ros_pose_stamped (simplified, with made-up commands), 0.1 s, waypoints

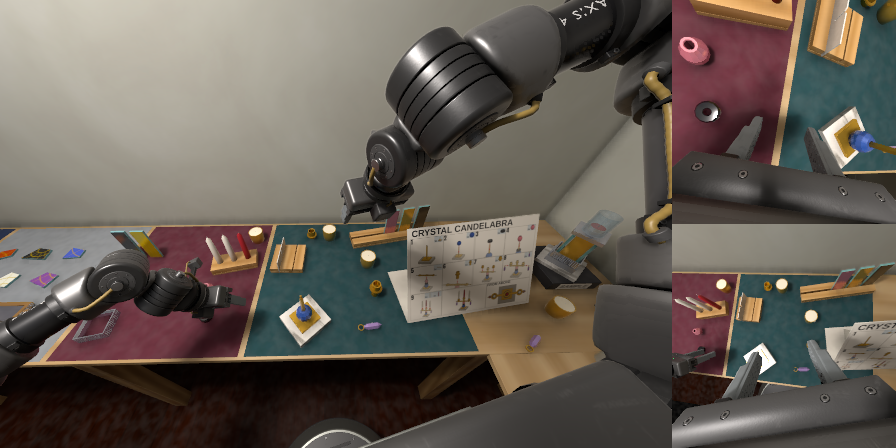R 467 -164 1215, 48 3 -88, 7 -100 0, 64. L 512 191 921, 29 -32 -90, -27 -93 25, 59. Base. Camera 130 -21 1521, 71 -18 -68, -25 -97 0
right_pose: {position: {x: 0.4672, y: -0.1638, z: 1.2154}, orientation: {x: -0.968, y: -0.033, z: -0.249, w: 0.006}}
right_gripper: {position: 0.0641}
left_pose: {position: {x: 0.5119, y: 0.1909, z: 0.9210}, orientation: {x: 0.969, y: -0.114, z: 0.166, w: 0.146}}
left_gripper: {position: 0.0593}
base: {forward: 0.0000, left: 0.0000, turn_left: 0.000}

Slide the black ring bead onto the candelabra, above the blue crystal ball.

right_pose: {position: {x: 0.4671, y: -0.1640, z: 1.2146}, orientation: {x: -0.968, y: -0.040, z: -0.248, w: 0.006}}
left_pose: {position: {x: 0.5229, y: 0.2451, z: 0.9071}, orientation: {x: 0.980, y: -0.079, z: 0.168, w: 0.073}}
base: {forward: 0.0005, left: 0.0000, turn_left: 0.001}
